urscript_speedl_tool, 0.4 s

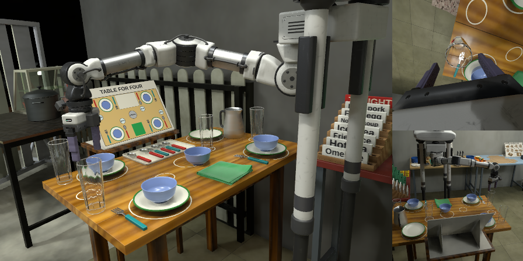R -335 280 849, 0 100 0, 27 0 96, 93. Base. Camera 1216, -1 27 96, 100 5 0

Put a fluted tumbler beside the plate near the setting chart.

speedl(in_tool([0.007, 0.009, 0.098, 0.00, 0.00, 0.00]), a=5)
rq_move(40)
set_base([0.000, 0.000, 0.000])
